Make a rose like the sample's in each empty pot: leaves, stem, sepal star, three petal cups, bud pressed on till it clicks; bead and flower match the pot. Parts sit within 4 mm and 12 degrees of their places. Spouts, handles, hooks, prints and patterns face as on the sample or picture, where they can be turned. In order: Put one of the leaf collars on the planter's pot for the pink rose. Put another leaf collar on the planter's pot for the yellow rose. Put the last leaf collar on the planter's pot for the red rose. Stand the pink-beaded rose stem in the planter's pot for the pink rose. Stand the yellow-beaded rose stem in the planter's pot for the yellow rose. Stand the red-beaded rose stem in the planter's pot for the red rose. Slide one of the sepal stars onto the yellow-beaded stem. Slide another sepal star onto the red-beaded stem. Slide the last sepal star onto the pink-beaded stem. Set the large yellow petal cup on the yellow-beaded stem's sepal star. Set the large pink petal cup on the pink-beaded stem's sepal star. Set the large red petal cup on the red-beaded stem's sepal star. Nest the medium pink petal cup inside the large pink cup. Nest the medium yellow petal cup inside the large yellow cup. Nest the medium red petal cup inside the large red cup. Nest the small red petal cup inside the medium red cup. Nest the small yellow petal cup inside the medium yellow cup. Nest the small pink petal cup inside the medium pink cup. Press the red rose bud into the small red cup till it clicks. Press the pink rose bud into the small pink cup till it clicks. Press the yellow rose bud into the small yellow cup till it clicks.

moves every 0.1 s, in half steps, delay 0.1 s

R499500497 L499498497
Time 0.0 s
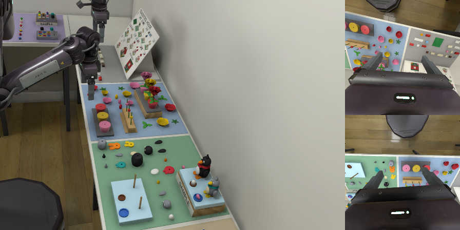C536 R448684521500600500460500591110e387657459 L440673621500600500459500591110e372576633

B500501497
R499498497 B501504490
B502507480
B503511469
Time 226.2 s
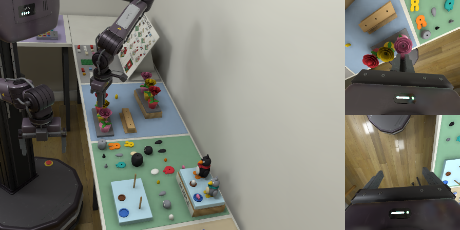C536 R427704451500600500597500526110e349670493 L460709534500600501476501403011e487610595

L518504495
L512504496
L506506499
L500508500
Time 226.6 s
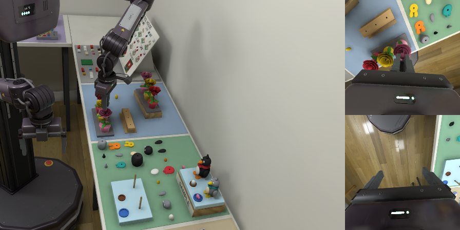C536 R427704451500600500597500526110e349670493 L464710532500600501476500403011e487609595

L497508501
L497508501
L497508501
L499508502
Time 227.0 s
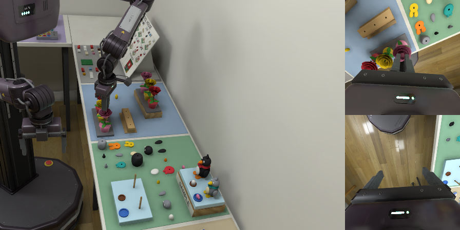C536 R427704451500600500597500526110e349670493 L464712532500600501476500403011e487610594

hold
hold
hold
L499504502
L501510503
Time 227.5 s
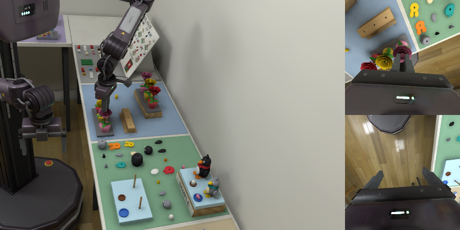C536 R427704451500600500597500526110e349670493 L464713532500600501476500403011e487611594

L501512503
L499512502
L499514502
L498518503
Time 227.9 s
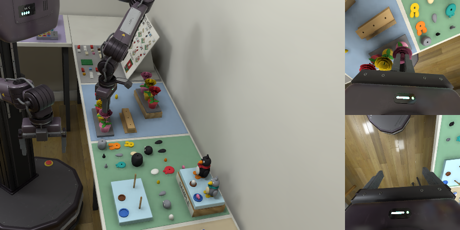C536 R427704451500600500597500526110e349670493 L465715532500600500476500403011e487612594

L497522505
L498528506
hold
hold
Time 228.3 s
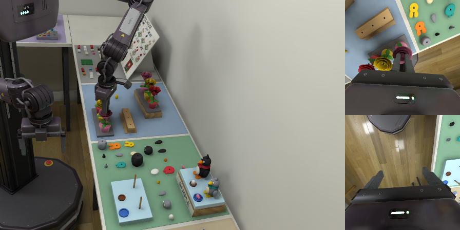C536 R426704451500600500597500526110e349670493 L465715532500600500476500403011e487612594

hold
L497520508
L496512510
L497504508
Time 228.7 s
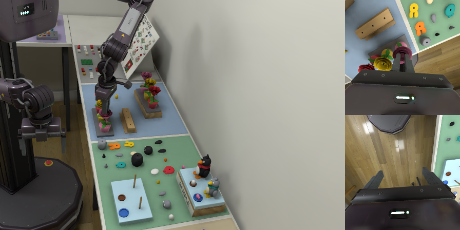C536 R427704451500600500597500526110e350670493 L465715532500600500476500403011e487612594

L498496506
L497492505
L496490502
L496492502
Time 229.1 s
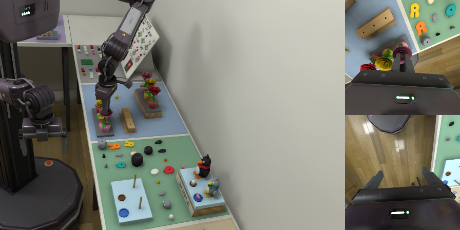C536 R427704451500600500597500526110e349670493 L465714533500600500476500403011e487612595

hold
hold
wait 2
L497504501
L497508501
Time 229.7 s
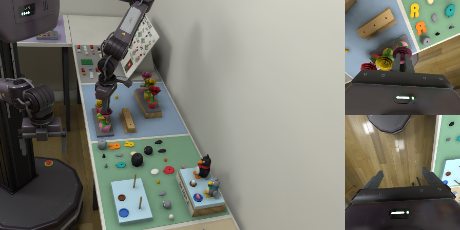C536 R427704451500600500597500526110e349670493 L465713533500600500476500403011e487612595

L499510502
L499508502
L499502502
L498500503500500500512
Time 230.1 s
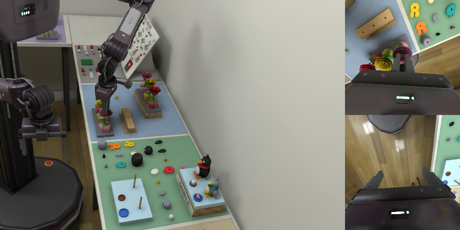C536 R427704451500600500597500526110e349670493 L465715532500600500476500403011e487612595

L499498502
hold
hold
hold
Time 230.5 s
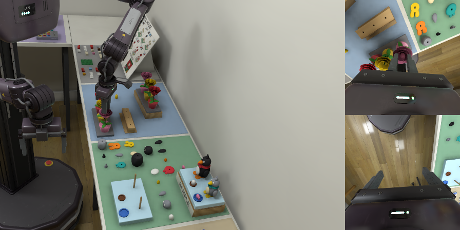C536 R427704451500600500597500526110e349670493 L465715533500600500476500403023e487612595

hold
L497480505
L499464513
L500466540500504500500
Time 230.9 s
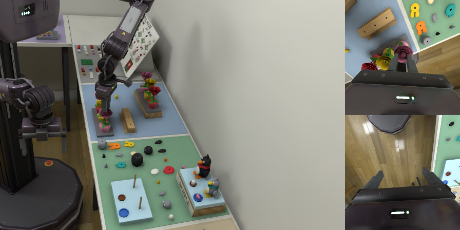C536 R427704451500600500597500526110e349670493 L464712533500600500476500403023e487612595

L502478570500508500500e493474567
L503486588500510500500
L505490593500512500500
L505502600500512500500
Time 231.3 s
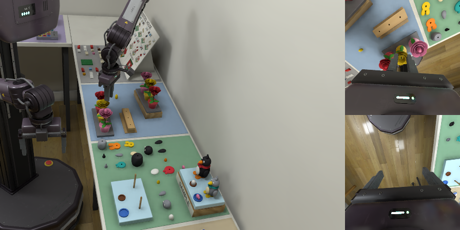C536 R427704451500600500597500526110e349670493 L465707549500600500470500405023e485606609

L506514606500512500500
L504526605500512500500
L504538602500510500500
L502544596501510498500
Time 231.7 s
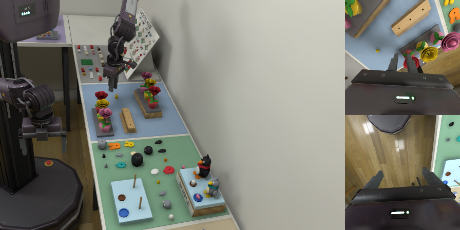C536 R427704451500600500597500526110e349670493 L467713574500600500461500408023e470603637

L504548590501512498500
L503554580500512500500
L503558573500510500500
L503550559500508500500
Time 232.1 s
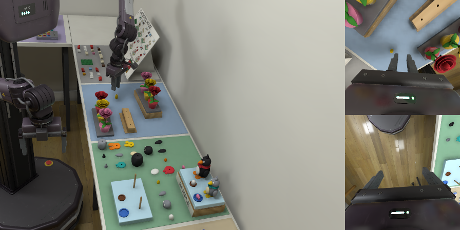C536 R427704451500600500597500526110e349670493 L468723591500600500454500411023e462603645

L501538543500506500500
L499530528
L497524519
L499512509
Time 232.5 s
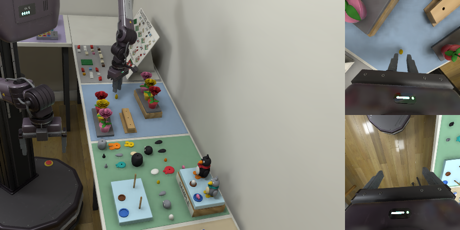C536 R427704451500600500597500526110e350670493 L468732600499600500451500413023e461604647

L498504503
hold
hold
hold
L497516501
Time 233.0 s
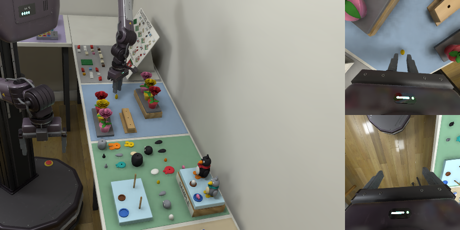C536 R427704451500600500597500526110e349670493 L468733601500600500451500413023e461604646

L496532502
L496532502e511522486
L497522501
L497512498
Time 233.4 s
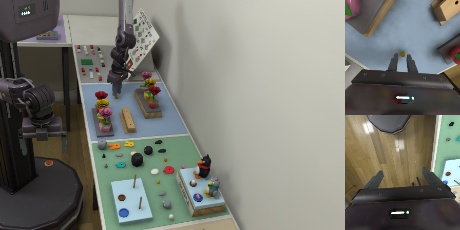C536 R427704451500600500597500526110e350670493 L468739601499600500451500413023e463607644

hold
L497498501
L497498501501500498477
hold
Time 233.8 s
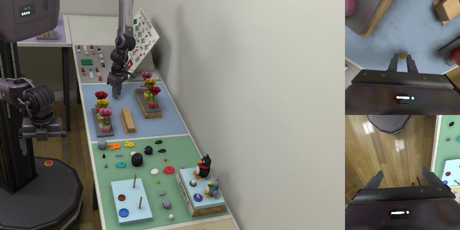C536 R427704451500600500597500526110e350670493 L468740601500600500451500413023e463608643

hold
hold
hold
hold
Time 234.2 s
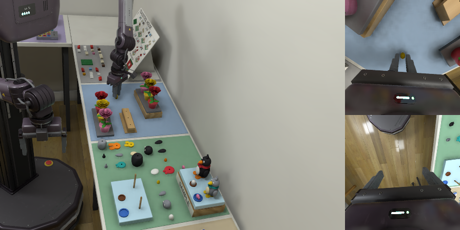C536 R427704451500600500597500526110e350670493 L468740601500600501451501413012e463608643

hold
hold
L498476499500494500500
L498454496500488500500
L498444489500476500500
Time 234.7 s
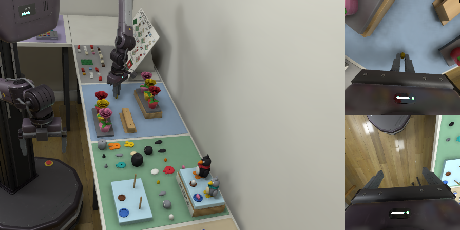C536 R427704451500600500597500526110e350670493 L468737601500600501454500411012e461605646

L497444482500466500500
L498454477500462500500
L499464476500462500500
L498470477500462500500
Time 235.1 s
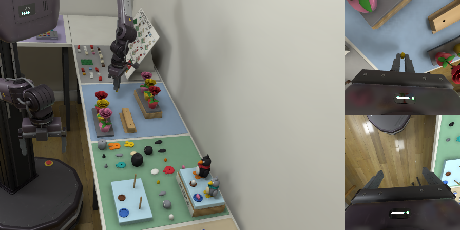C536 R427704451500600500597500526110e350670493 L468727598500600500474500403012e458603648

L498474477500462500500
L498478477500462500500
L495480478500462500500
L495480478500460500500
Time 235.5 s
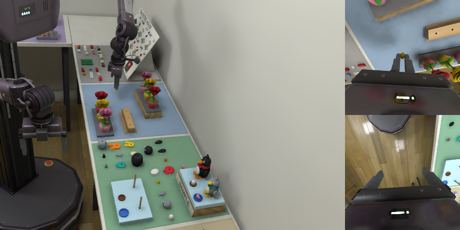C536 R427704451500600500597500526110e350670493 L468721593500600500503500400012e459602648

L496482476500460500500
L498484477500462500500
L498486477500462500500
L498486477500462500500
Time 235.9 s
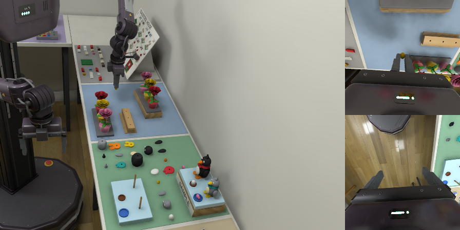C536 R427704451500600500597500526110e350670493 L468718588500600500532500405012e460603647

L496488476500462500500
L495488478502462501500
L498488477502460501500
L498488477500460500500e518500483
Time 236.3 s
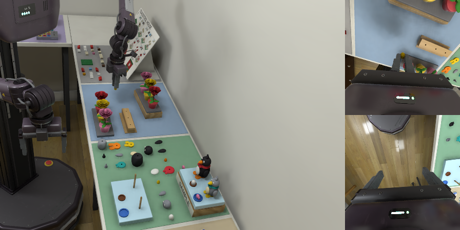C536 R427704451500600500597500526110e349670493 L468715582499600500561501421012e464604644

L498490477500462500500
L496490476500462500500
L495492478500462500500
L497492479501462498500
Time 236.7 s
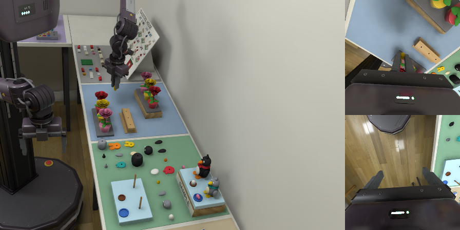C536 R427704451500600500597500526110e349670493 L468713578499600500579501439012e466604641

L497492479501462498500
L496492476500462500500
L496492476500460500500
L498492477500460500500
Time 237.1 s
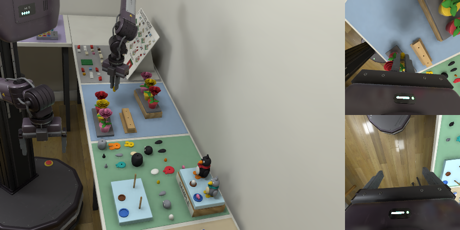C536 R427704451500600500597500526110e349670493 L468712573500600500594500465012e469606638

L498492477500462500500
L496492476500462500500
L497494479500462500500
L497494479500462500500
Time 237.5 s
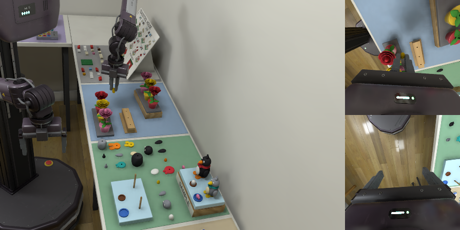C536 R427704451500600500597500526110e349670493 L468710568500600500600501494012e472608634

L497494479500460500500e516502479
L498494477500460500500
L499494476500462500500
L496496476500462500500
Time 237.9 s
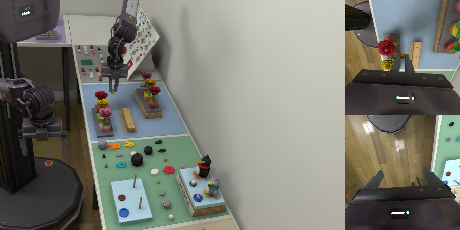C536 R427704451500600500597500526110e349670493 L468709563499600500597501524012e475609630

L496496476500462500500
L497496479500462500500
L497496479500462500500
L497496479501462498500
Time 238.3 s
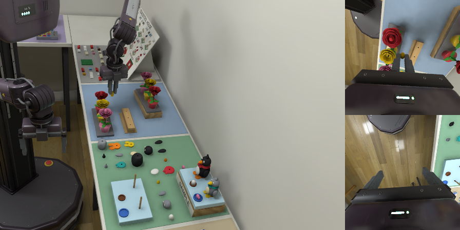C536 R427704451500600500597500526110e349670493 L467709558499600500584501554012e477611625

L497496479501462498500
L498496477500460500500
L498496477500460500500
L497498475500462500500e512504474
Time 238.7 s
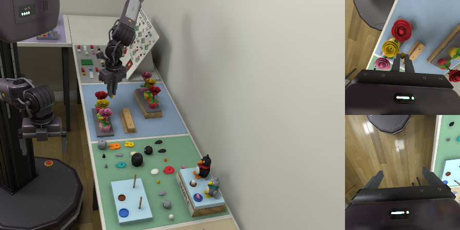C536 R427704451500600500597500526110e349670493 L467708553500600500565500576012e479614620

L497498475500462500500e511504471
L497500479500462500500e508506477
L496500483500464500500
L497500486498472499500
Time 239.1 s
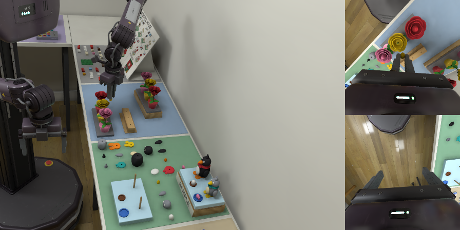C536 R427704451500600500597500526110e349670493 L467708548499600500540500591012e481615615

L498500492498484499500
L498500496500494500500
hold
hold
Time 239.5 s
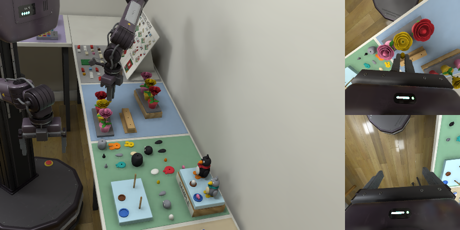C536 R427704451500600500597500526110e349670493 L467708546500600500530501595012e481615615

hold
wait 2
L483500504
L471502508
L469502508
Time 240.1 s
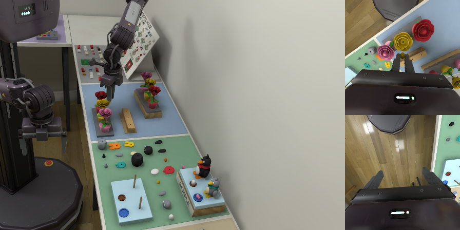C536 R427704451500600500597500526110e349670493 L466708546500600499530501595012e481616615

L470502507
L478504505
L483506504
L490508501
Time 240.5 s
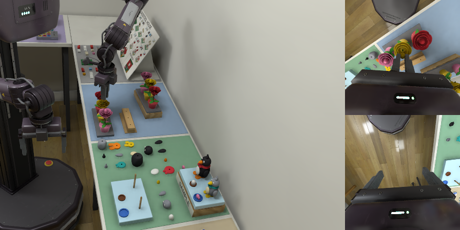C536 R427704451500600500597500526110e349670493 L460709548500600500530501595012e481617615

L496508500
L499508502
L499506502
L497506501
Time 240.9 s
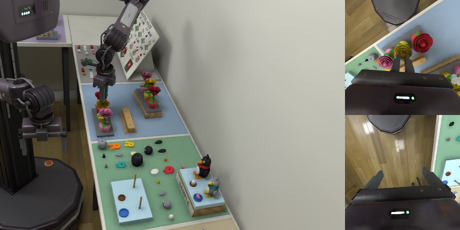C536 R427704451500600500597500526110e349670493 L459711548500600500530500595012e480618615

L497508501
hold
hold
hold
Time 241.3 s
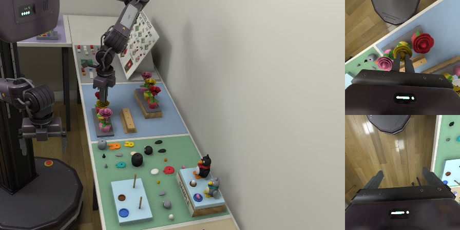C536 R427704451500600500597500526110e349670493 L459713548500600500531501595012e480619615

L500504500
L500510500
L499512502
L499512502
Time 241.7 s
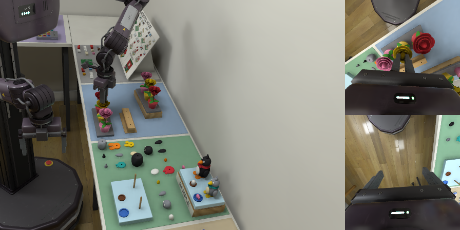C536 R427704451500600500597500526110e349670493 L460715548500600500531501595012e480619615

L499514502
L499518502
L498524503
L498528506
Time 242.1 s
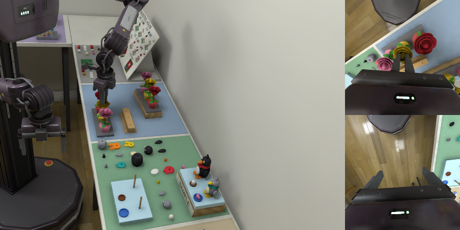C536 R426704451500600500597500526110e349670493 L460715548500600499531501595011e480620615

hold
L500528507502498501500
hold
hold
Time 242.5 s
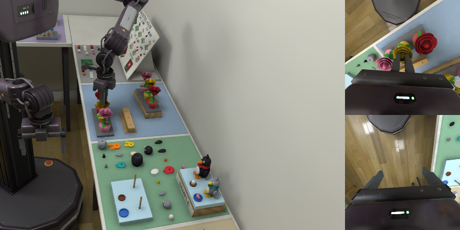C536 R427704451500600500597500526110e350670493 L460715547500600499530501595012e480620614

hold
L497528508
hold
hold
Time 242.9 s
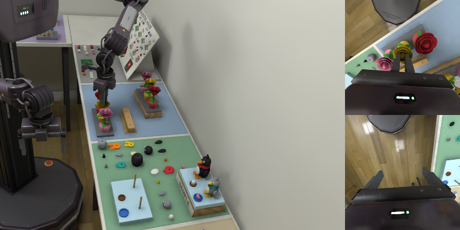C536 R427704451500600500597500526110e350670493 L460715547500600499530501595012e480620614

L497522508
L497512508
L497504508
L498496506
L497490505
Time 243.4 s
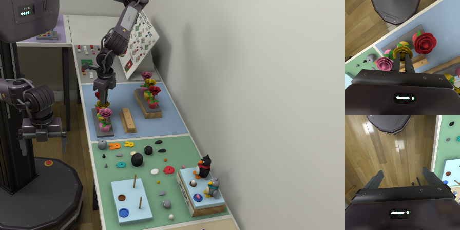C536 R427704451500600500597500526110e350670493 L460715548500600499530501595012e480620615

L496488502
hold
hold
hold
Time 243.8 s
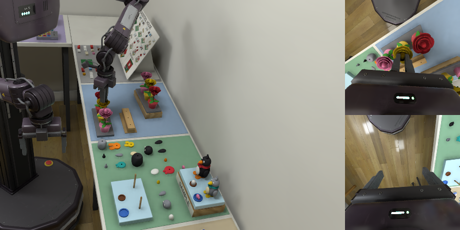C536 R427704451500600500597500526110e349670493 L460713548500600499530501595012e480619615

L498504499
L498508499
L497510501e503500492
L497508501
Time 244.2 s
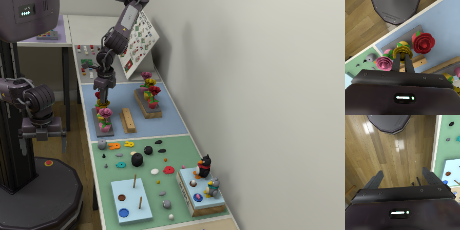C536 R427704451500600500597500526110e349670493 L460714548500600500530501595012e480620615

L499502502
L498498503500500500511
hold
hold
